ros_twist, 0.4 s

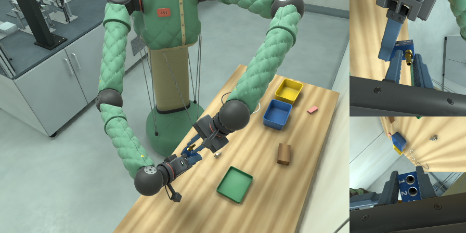R 941 -100 175, -43 81 -40, -22 -52 -82, 30. L 925 -99 234, -22 -53 -82, -79 -39 47, 20. Camera 1456 -234 967, -68 10 -73, 22 97 -7

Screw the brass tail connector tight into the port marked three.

right_twist: {linear: {x: 0.000, y: -0.001, z: 0.000}, angular: {x: 0.00, y: 0.00, z: 0.00}}
right_gripper: {position: 0.001}
left_twist: {linear: {x: 0.000, y: 0.000, z: 0.001}, angular: {x: 0.00, y: 0.01, z: -0.01}}
left_gripper: {position: 0.000}
